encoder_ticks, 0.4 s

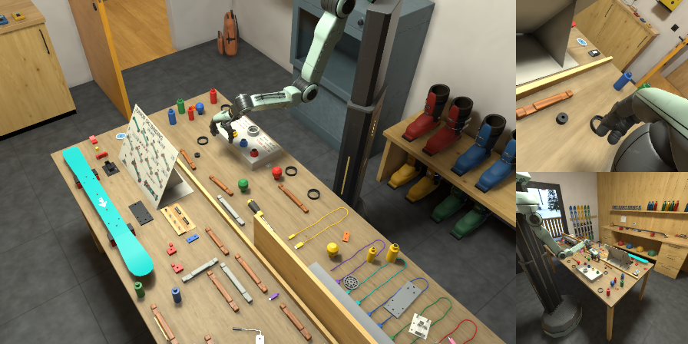R joints -62 15 91 -35 -93 68, 426 419 968, 0 0 -100, 98 -19 0, 76, tips 20 9 149, 30 103 150, 8 104 150, -13 48 80. Torso joints 812. Base. Camera -458 1721 2298, 33 -62 -71, -88 -47 0
1338,2214,3085,1648,990,2818,76,20,9,149,30,103,150,8,104,150,-13,48,80,812,0,0,2048

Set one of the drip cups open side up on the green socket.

1336,2212,3089,1646,988,2819,76,20,8,149,30,104,150,8,104,150,-14,48,80,812,86,-3,1995
